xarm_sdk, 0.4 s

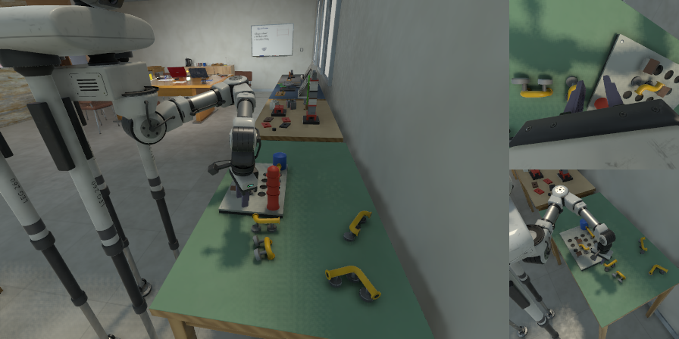R 546 -63 102, -10 17 -98, -50 84 20, 34. Base. Camera 664 -664 538, -11 87 -47, 99 10 -3
arm.set_servo_cartesian([545.8, -62.7, 102.5, 168.5, 0.2, -149.4])
arm.set_gripper_position(261)
base.move(0.0, 0.0, 0.0)

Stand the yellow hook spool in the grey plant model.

arm.set_servo_cartesian([614.0, -99.4, 90.8, 164.6, 0.1, -171.5])
base.move(-0.1, 0.0, 0.0)
